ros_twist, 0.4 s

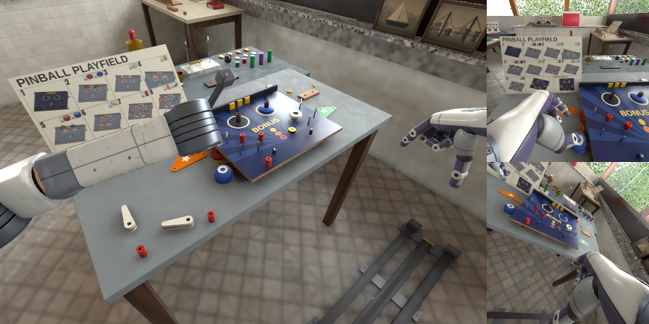R 382 -445 1007, 0 0 -100, 99 10 0, 72, tips 15 -12 123, 15 106 123, 6 43 75, -10 40 66, -21 39 59. L 591 -41 970, 37 -45 -81, -77 -64 0, 19, tips 15 -23 125, 15 -71 126, 6 -44 74, -10 -40 66, -21 -39 60. Base. Head -13 44. Camera 130 -18 1331, 70 -16 -70, -22 -98 0

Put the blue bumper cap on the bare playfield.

right_twist: {linear: {x: 0.000, y: 0.000, z: 0.000}, angular: {x: 0.00, y: 0.00, z: 0.00}}
right_gripper: {position: 0.072}
right_thumb: {thumb_x: 0.000, thumb_y: 0.000, thumb_z: 0.000}
right_index: {index_x: 0.000, index_y: 0.000, index_z: 0.000}
right_middle: {middle_x: 0.000, middle_y: 0.000, middle_z: 0.000}
right_ring: {ring_x: 0.000, ring_y: 0.000, ring_z: 0.000}
right_little: {little_x: 0.000, little_y: 0.000, little_z: 0.000}
left_twist: {linear: {x: 0.000, y: -0.001, z: -0.192}, angular: {x: 0.00, y: 0.00, z: 0.00}}
left_gripper: {position: 0.045}
left_thumb: {thumb_x: 0.000, thumb_y: 0.022, thumb_z: 0.000}
left_index: {index_x: 0.000, index_y: -0.024, index_z: 0.000}
left_middle: {middle_x: 0.000, middle_y: 0.000, middle_z: 0.000}
left_ring: {ring_x: 0.000, ring_y: 0.000, ring_z: 0.000}
left_little: {little_x: 0.000, little_y: 0.000, little_z: 0.000}
cmd_vel: {linear: {x: 0.000, y: 0.000}, angular: {z: 0.000}}
head: {pan: 0.00, tilt: 0.00}
